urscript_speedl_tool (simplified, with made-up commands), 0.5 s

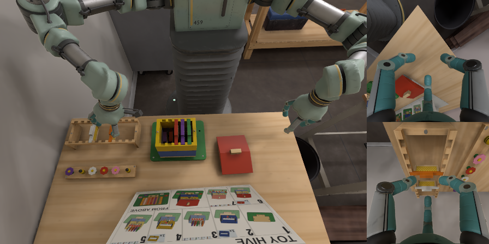R -289 578 292, -37 93 0, -45 -18 -88, 54, tips 0 -35 147, 30 17 147, -30 17 147. L 386 601 303, 0 100 0, 98 0 -18, 59, tips 0 38 146, 33 -19 147, -33 -19 147. Base. Camera 705, -3 89 46, 100 3 0

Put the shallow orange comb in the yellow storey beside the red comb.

right: speedl(in_tool([-0.008, 0.001, 0.040, 0.00, 0.00, 0.00]), a=5)
right: rq_move(158)
right: set_thumb([0.000, 0.000, 0.000])
right: set_index([0.000, 0.000, 0.000])
right: set_middle([0.000, 0.000, 0.000])
left: speedl(in_tool([0.000, 0.000, 0.000, 0.00, 0.00, 0.00]), a=5)
left: rq_move(147)
left: set_thumb([0.000, 0.000, 0.000])
left: set_index([0.000, 0.000, 0.000])
left: set_middle([0.000, 0.000, 0.000])
set_base([0.000, 0.000, 0.000])
